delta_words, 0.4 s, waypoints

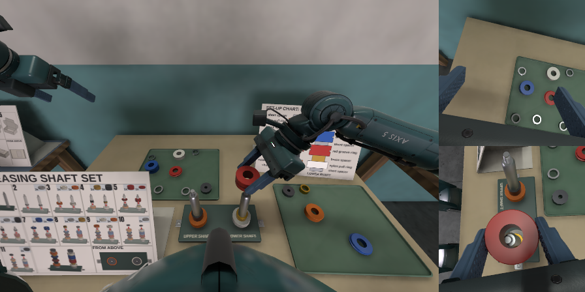R 67 296 221, -57 82 -9, -17 -1 99, 57. L -409 165 388, 0 79 62, 100 0 0, 110. Base. Head 0 41. Camera 1362, 0 66 75, 100 0 0

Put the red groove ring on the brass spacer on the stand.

R right 4 down 93 near 11 tipnear 1 tipleft 1 close 12 L right 0 tipaway 0 B500500500
